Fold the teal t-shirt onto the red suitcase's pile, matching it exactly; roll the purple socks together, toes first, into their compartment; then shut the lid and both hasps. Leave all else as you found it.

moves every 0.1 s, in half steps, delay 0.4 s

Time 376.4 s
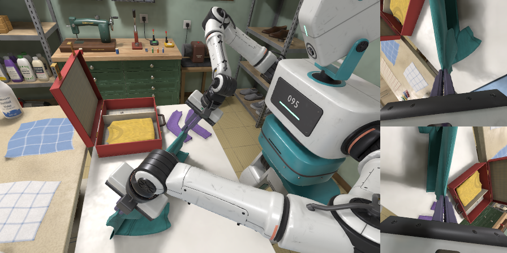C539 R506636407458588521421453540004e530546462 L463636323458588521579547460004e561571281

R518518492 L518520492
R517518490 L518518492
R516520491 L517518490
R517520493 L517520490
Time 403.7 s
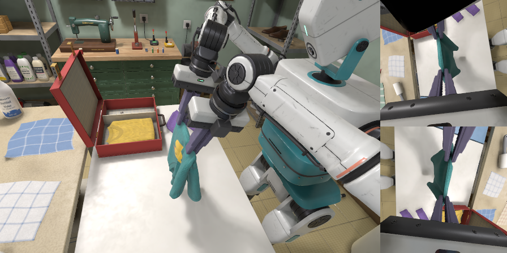C539 R501603377475597494406475478008e532540455 L508602347470593520594526522008e573555275

B484500500
B470500500
B457500500
B447500499
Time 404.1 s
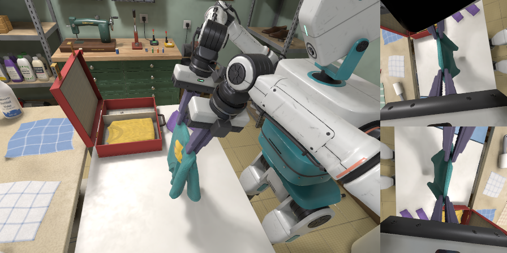C539 R501603377475597494406475478008e532540455 L509602347470593520594526522008e573555275

B442500499
B440500499
B442500500
B448500500
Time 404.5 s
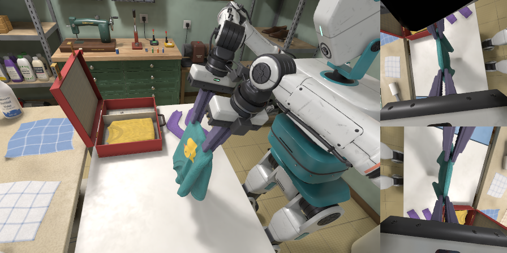C539 R515603380476597494406475478008e544540457 L523602350470593520594525522008e584555277

B457500499
B469500499
B483500500
B496500499
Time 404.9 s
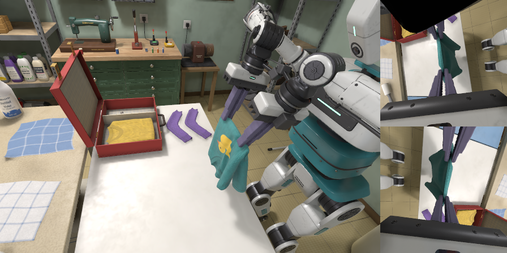C539 R541603386475597494406475478008e569540463 L548602356470593520594526522008e609555283

B501500494
B502500486
B500500477
R502498503 L502498503 B499500469
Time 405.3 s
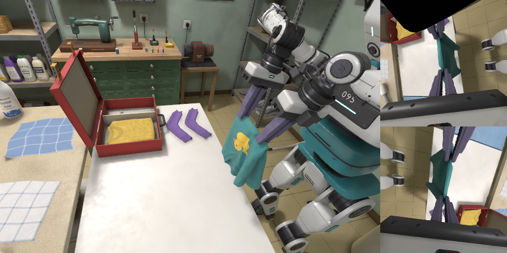C539 R553603389475597494406474478008e583540466 L560602359470593520594526522008e623555286

L499500503 B499500462
B500500455
R500500500500502500500 B500500449
B500500443
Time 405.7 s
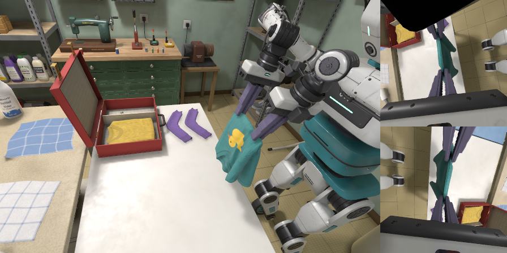C539 R551603395475597495405475483008e586540470 L557602364471593521595526517008e618555288

R501500502 L501500502 B500500437
B500500432
B500500428
B500500424
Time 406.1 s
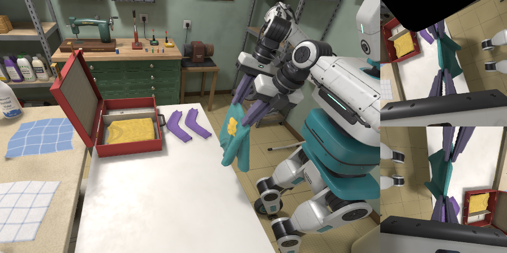C539 R552603412475597499403475498008e596540481 L553602381474593525597526503008e604555297

B500500421
L501498502 B500500419
R501500502 B500500419
B500500418
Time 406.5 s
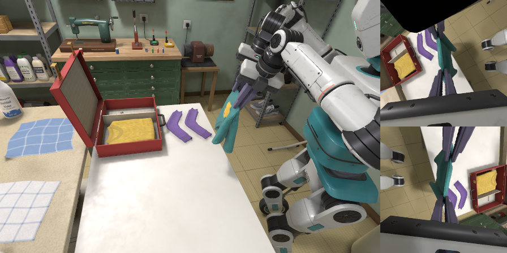C539 R557603438475597504405475518007e614540495 L552602407480593530595526483008e584555313

B500500418
L500500500 B500500419
B500500422
B500500425
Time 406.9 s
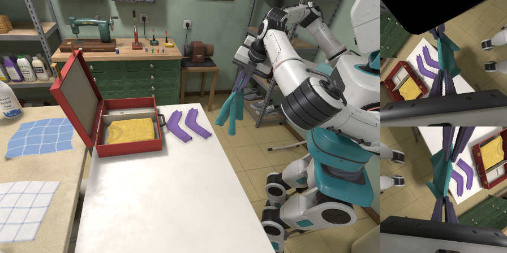C539 R570603465477597510412475541007e639540506 L557602437488593534588525460007e565555337

B500500428
B500500431
B500500436
L499500498 B500500442
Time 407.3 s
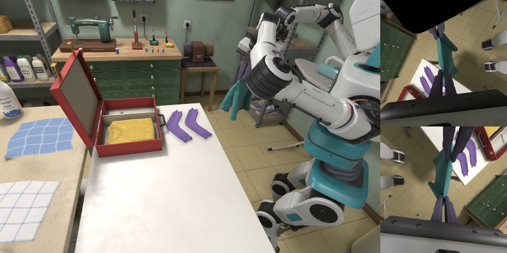C539 R589603488480597516425475561007e666540511 L569602464497593536575526439007e553555366

R499498498502500499500 B500500449
B500500455
R497500499 B500500462
B500500469
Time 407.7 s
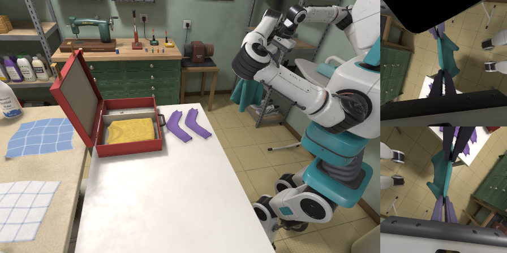C539 R609603503484597519439475575007e690540510 L585602483504593535561526425007e548555391

B500500477
B500500485
R499500498 L496500498 B500500493
B504500498
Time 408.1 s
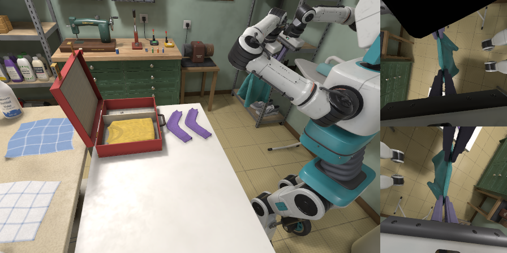C539 R622603510487597522449474582007e704540506 L596602494509593535551526418007e548555409

B515500500
L499500503 B528500501
B541500501
B551500500
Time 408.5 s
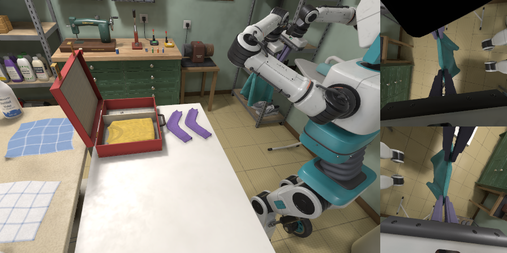C539 R626603512488597523453474584007e710540504 L600602497510593534548526416007e549555415

B557500500
B561500500
B561500500
B558500500
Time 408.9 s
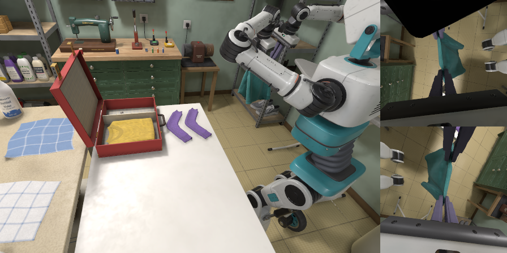C539 R620603524488597523452474584007e704540514 L593602508510593535548526416007e543555424

B552500501
B544500501
B533500500
R501498497501500502500 B520500500
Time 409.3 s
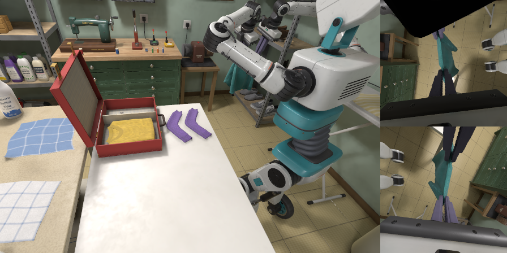C539 R606603547488597522452474584007e691540537 L580602532510593534548526416007e530555447

hold
B501500505
B501500512
B504500520
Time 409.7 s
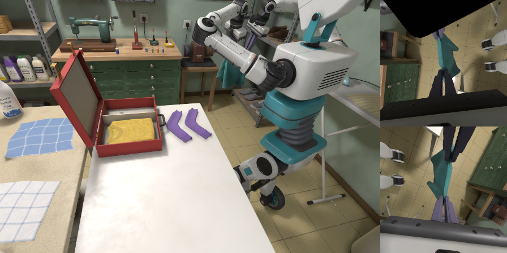C539 R597603563488597522452475584007e681540554 L571602548510593534548525416007e521555464

B507500527
R498500501 L497500499 B509500535
B511500542
B512500549
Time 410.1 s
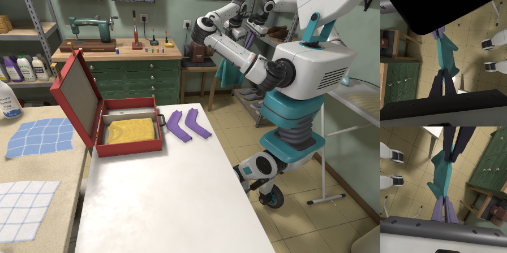C539 R594603562486597522450474583007e679540557 L568602546509593535550526417007e519555464

R499500498 B514501555
R499500498 L499500498 B515501560
R497500499500498500500 B516501565
B516501570
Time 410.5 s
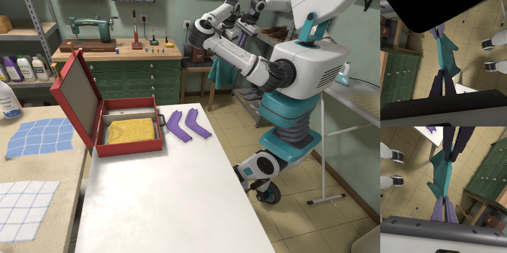C539 R580603560484597521441474577007e666540563 L555602541505593536559526424007e517555454

B517501574
B518501577
B519502579
B520502581
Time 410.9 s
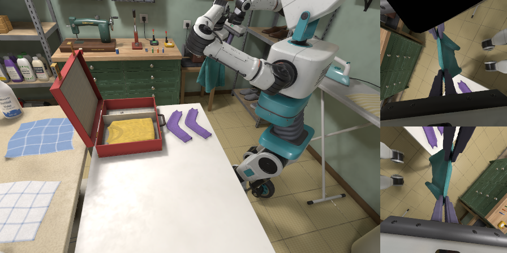C539 R556603551481597517427474564007e641540570 L536602528498593536573526436007e515555436

B520501582
B520501582
R502498499 B519502582
B519502580
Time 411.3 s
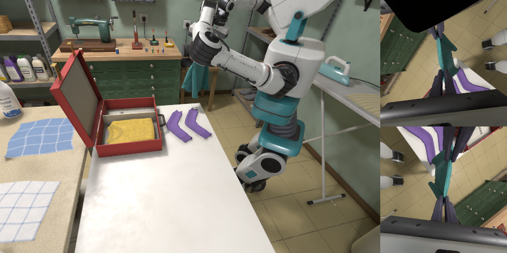C539 R531603534477597512414474545007e609540573 L516602507490593535586526455007e517555413

B518501578
R500500500 B518501575
B517501572
R500500500 B516501567
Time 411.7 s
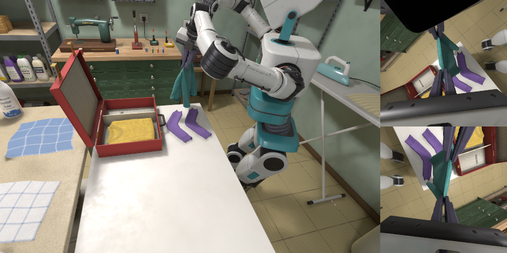C539 R508603510475597506406474522007e575540568 L501602480482593531594526478007e526555390

B515501562
B514501557
B512500551
B510500544
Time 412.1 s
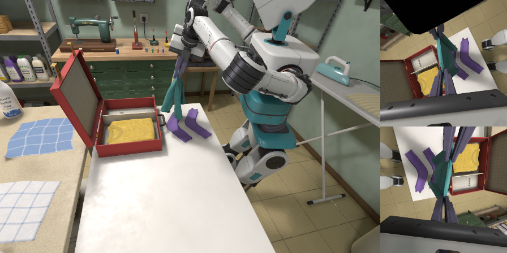C539 R494603484474597500403474500007e545540555 L494602454475593526597526500007e539556371

B509500537
R501500502 L501500502 B507501530
R499500503 B506500523
B504500515
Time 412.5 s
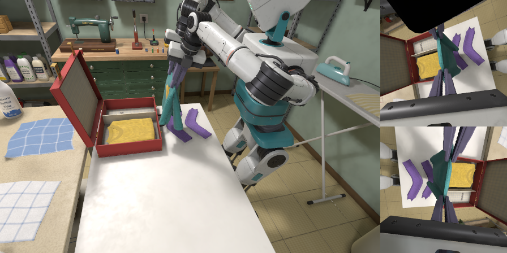C539 R487603464475597496405474484007e525540541 L493602433471593522595526516007e551556359

L499498503 B502500507
hold
hold
hold
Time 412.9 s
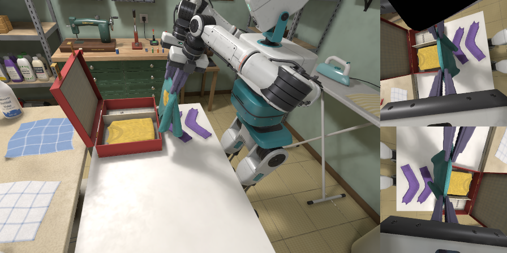C539 R485603453475597494407474476007e515540532 L493602423469593519594526524007e559555353

hold
hold
hold
hold
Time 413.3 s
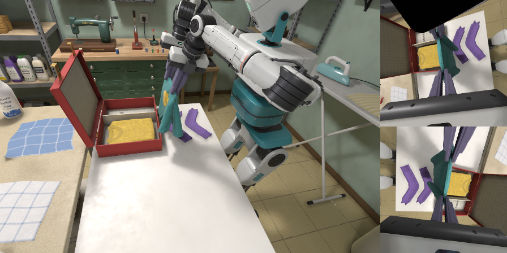C539 R485603453475597493407474475007e514540531 L493602423469593519593526525007e559555353

hold
R488494500499500503500 L487494501499500503500
R475488501500502507500 L474490499498500508500
R469486499498502508500 L468488500498502508500
